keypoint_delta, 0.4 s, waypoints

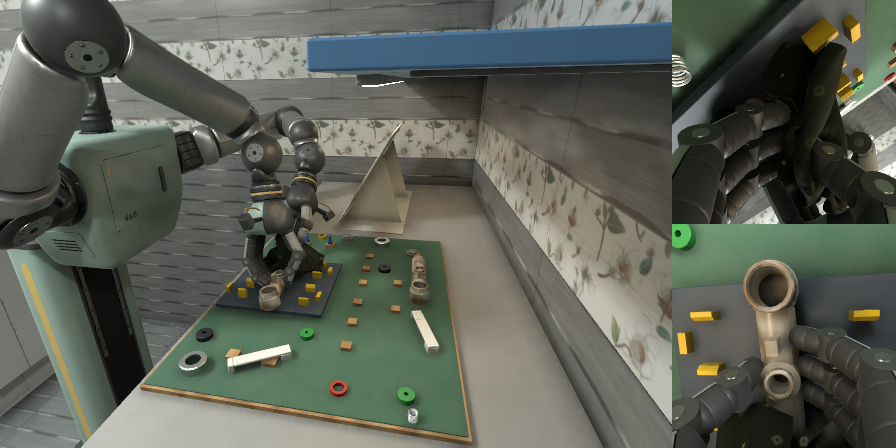R -121 348 602, 8 95 -29, -98 14 17, 21, tips 0 -22 145, 23 13 145, 0 17 146, -23 18 147. L -100 326 688, -14 65 -75, 61 -54 -58, 6, tips 0 17 145, 23 -5 146, 0 -8 147, -23 -7 147. Base. Camera 397, -1 37 93, 100 2 0

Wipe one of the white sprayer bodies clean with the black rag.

R501501499485503505514499500t500513496i500496499m500494498r500492498 L495501472497502502502497497t500498500i500500500m500502499r500501500 B500500500
